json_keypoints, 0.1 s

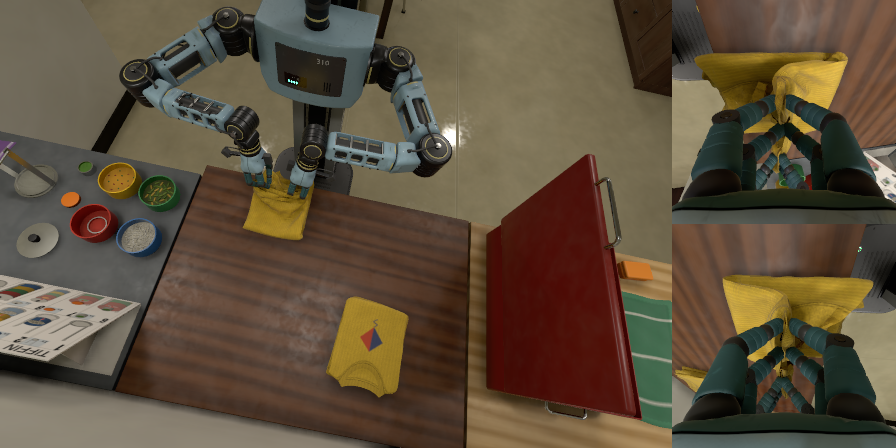R 399 -82 901, 17 17 -97, -99 3 -17, 0, tips 19 -6 132, 19 10 131, -19 9 131, -19 -6 132. L 403 29 901, 17 -17 -97, 99 3 17, 0, tips 19 6 131, 19 -11 130, -19 -4 131, -19 5 132. Base. Camera 853 149 1783, -39 2 -92, -19 98 10
{"right": {"points": [378.0, -102.4, 1017.0, 408.5, -82.4, 902.3, 388.8, -81.8, 898.9], "thumb": [18.5, -6.1, 131.6], "index": [18.6, 10.0, 130.9], "middle": [-18.6, 9.3, 131.4], "ring": [-18.6, -5.9, 132.2]}, "left": {"points": [383.0, 49.1, 1017.0, 413.5, 28.9, 902.2, 393.4, 28.2, 898.8], "thumb": [18.6, 5.9, 130.9], "index": [18.6, -10.7, 130.3], "middle": [-18.6, -4.3, 131.0], "ring": [-18.6, 5.0, 131.7]}, "base": [0.0, 0.0, 0.000]}

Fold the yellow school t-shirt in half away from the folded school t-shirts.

{"right": {"points": [353.3, -102.4, 1000.2, 387.7, -81.7, 886.7, 368.2, -81.1, 882.6], "thumb": [18.5, 21.2, 113.8], "index": [18.6, -26.5, 104.3], "middle": [-18.6, -28.7, 103.8], "ring": [-18.6, 31.3, 102.3]}, "left": {"points": [358.3, 48.9, 1000.4, 392.7, 29.5, 886.6, 373.1, 28.7, 882.6], "thumb": [18.6, -20.4, 114.2], "index": [18.6, 25.5, 105.5], "middle": [-18.6, 30.5, 103.2], "ring": [-18.6, -31.9, 102.7]}, "base": [0.1, 0.0, 0.000]}
